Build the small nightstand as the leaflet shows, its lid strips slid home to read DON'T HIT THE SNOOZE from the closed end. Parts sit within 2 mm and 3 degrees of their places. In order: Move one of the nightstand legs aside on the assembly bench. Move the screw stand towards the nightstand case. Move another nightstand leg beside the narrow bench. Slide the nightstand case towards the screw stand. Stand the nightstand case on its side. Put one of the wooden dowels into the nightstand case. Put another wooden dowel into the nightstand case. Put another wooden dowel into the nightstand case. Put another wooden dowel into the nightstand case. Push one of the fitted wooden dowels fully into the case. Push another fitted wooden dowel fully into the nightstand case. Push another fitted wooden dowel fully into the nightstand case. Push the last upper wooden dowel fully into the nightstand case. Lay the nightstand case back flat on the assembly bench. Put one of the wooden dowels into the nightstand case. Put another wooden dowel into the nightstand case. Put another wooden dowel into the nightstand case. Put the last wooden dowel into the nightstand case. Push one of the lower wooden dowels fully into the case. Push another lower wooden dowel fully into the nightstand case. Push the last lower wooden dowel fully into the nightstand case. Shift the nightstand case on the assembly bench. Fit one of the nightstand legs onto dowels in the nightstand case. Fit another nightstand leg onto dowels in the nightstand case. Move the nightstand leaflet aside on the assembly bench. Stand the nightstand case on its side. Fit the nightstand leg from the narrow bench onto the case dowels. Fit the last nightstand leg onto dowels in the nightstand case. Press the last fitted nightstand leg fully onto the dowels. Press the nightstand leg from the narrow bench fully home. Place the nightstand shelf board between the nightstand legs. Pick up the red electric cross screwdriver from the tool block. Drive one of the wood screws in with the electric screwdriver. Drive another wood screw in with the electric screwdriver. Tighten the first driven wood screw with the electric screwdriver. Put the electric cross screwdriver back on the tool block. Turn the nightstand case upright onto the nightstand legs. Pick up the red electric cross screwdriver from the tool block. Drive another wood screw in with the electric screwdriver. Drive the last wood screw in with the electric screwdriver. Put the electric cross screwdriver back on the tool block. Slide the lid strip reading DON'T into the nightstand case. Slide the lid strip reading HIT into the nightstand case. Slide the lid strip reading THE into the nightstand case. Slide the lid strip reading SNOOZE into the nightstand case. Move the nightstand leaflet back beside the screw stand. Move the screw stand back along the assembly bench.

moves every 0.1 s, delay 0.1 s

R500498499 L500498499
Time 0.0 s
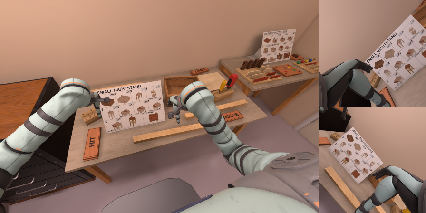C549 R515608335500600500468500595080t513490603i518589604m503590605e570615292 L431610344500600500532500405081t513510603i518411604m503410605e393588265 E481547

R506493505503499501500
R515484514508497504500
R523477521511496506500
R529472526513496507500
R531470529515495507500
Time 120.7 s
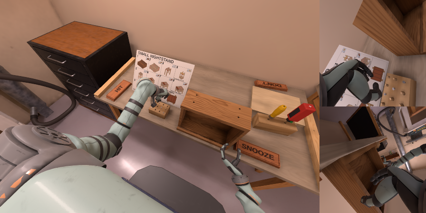C553 R583656301542472586410498544042t513512605i517567606m503567606e577622195 L498647371494599513416503446010t515476590i515444591m505464563e446620292 E527550

L489524493492494495500
L494512495496497498500
L498503497499499500500
L500499499
L500498500500500500500
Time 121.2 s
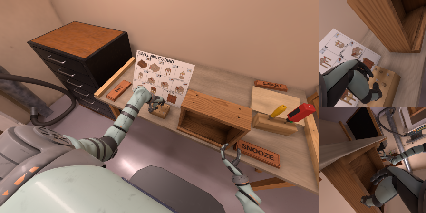C553 R583656301542472586410498544042t513512605i517567606m503567606e577622195 L494659368500600500421500438010t515476590i515444591m505464563e442621290 E527550

hold
hold
hold
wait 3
L501499499
hold
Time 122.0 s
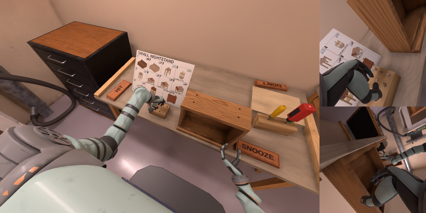C553 R583656301542472586410498544042t513512605i517567606m503567606e577622195 L494659368500600500421500438010t515476590i515444591m505464563e442621291 E527550

hold
hold
L499509499
L499519499
L500519499
L500514499
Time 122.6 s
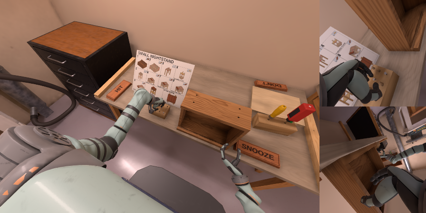C553 R583656301542472586410498544042t513512605i517567606m503567606e577622195 L494663368500600500421500438010t515476590i515444591m505464563e442621290 E527550

L500509499
L500506499
hold
hold
hold
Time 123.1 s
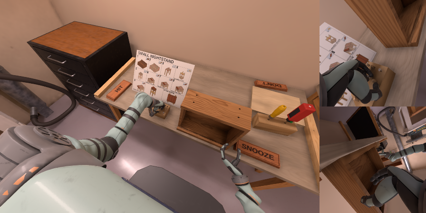C553 R583656301542472586410498544042t513512605i517567606m503567606e577622195 L494669368500600500421500438010t515476590i515444591m505464563e443621290 E527550

L499499499t500495500i500504500
hold
Li501505500
Li501505500
Li501505500
Lt500499500i500505500
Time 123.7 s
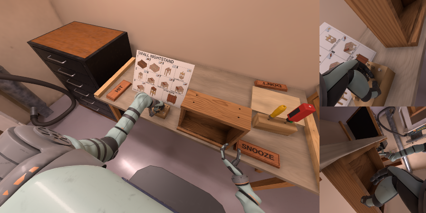C553 R583656301542472586410498544042t513512605i517567606m503567606e577622195 L494669368500600500421500438002t515472590i515450591m505464563e443621290 E527550

Lt500498500i500505500
Lt500501500i500501500
Lt500499499i500501499m500500499
Lm500500498
Lt500497499i500502499m500500497
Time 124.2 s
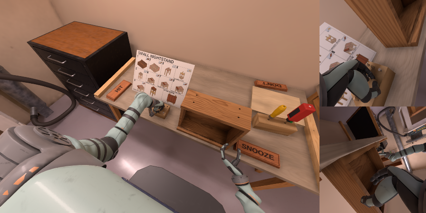C553 R583656301542472586410498544042t513512605i517567606m503567606e577622195 L494669368500600500421500438001t515472590i516453592m505464562e443621290 E527550

hold
Lm500500498
hold
Lm500500499
L500496500
L500491500
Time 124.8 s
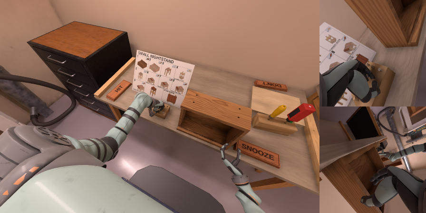C553 R583656301542472586410498544042t513512605i517567606m503567606e577622195 L494669368500600500421500438000t514471590i516454592m505463559e443621290 E527550

L500488499
L499487499
L499487499
L500487499
L500490499
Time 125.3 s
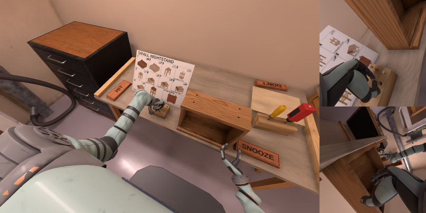C553 R583656301542472586410498544042t513512605i517567606m503567606e577622195 L494663368500600500421500438000t514471590i516454592m505463559e442621290 E527550

hold
hold
hold
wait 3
L505483498
L512467497500501499500
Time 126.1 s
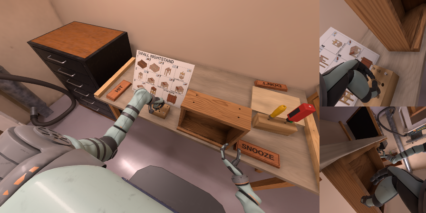C553 R583656301542472586410498544042t513512605i517567606m503567606e577622195 L494662368500600500421500438000t514471590i516454592m505463559e442621290 E527550

L517458496
L519453495e514497509
L521452494500501500500e518496511
L522452494500502499500e511491518
L524452494e506487523
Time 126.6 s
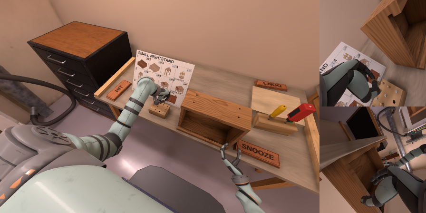C553 R583656301542472586410498544042t513512605i517567606m503567606e577622195 L503640366501600500421501439000t514471590i516454592m505463559e448619294 E527550

L525454493500501499500
L527456492500502499500
L531457492500502499500
L535461491500502499500e518481523
L538466490500502498500e518480521
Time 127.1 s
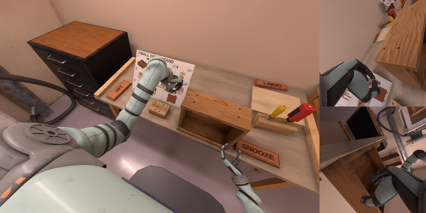C553 R583656301542472586410498544042t513512605i517567606m503567606e577622195 L518615362502600501419502442000t514471590i516454592m505463559e456612305 E527550

L541476489500502498500e520481517
L543486488500503498500e519483514
L534502491e513492505
L521514494e504499500
L509516497e497502498
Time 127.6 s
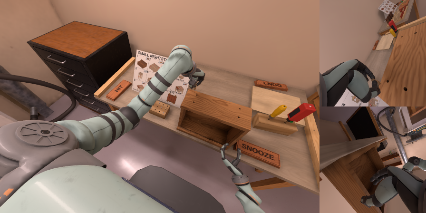C553 R583656301542472586410498544042t513512605i517567606m503567606e576622194 L539606357504600500417504445000t514471590i516454592m505463559e465603313 E527550

L501513499
L499507499
hold
hold
hold
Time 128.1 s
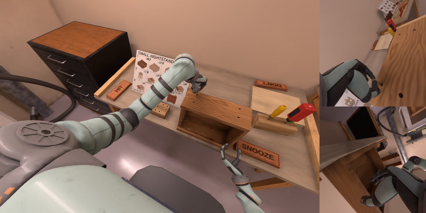C553 R583656301542472586410498544042t513512605i517567606m503567606e576622195 L542612356505600500417504445000t514471590i516454592m505463559e464604312 E527550

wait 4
L499500499501500500500
L498503499
L498504498
L499503499
L499501499
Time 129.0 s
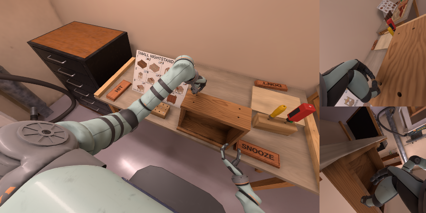C553 R583656301542472586410498544042t513512605i517567606m503567606e576622195 L542614356505600501417505445000t514471590i516454592m505463559e464605312 E527550

hold
hold
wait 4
L500500500t501496499i501505498
L500501500t501493497i501508496m500500498
L499502499t501491496i502509495m500500497
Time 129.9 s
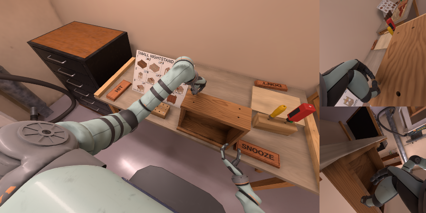C553 R583656301542472586410498544042t513512605i517567606m503567606e576622195 L542615356505600501417505445000t515470590i516454592m505463559e463605311 E527550

L499502499
L499502499m500500497
hold
hold
L499499500m500499499
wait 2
